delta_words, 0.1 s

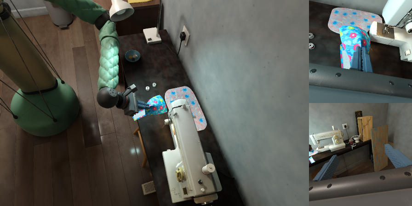R -660 597 -6, 96 7 -28, -27 -13 -95, 110. L 17 832 426, 78 61 14, 18 0 -98, 2. Camera 965, 6 88 47, 100 -7 0

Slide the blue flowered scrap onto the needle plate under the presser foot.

R right 0 tipaway 0 L right 23 down 7 near 10 tipaway 1 cw 5 tipright 1 close 2
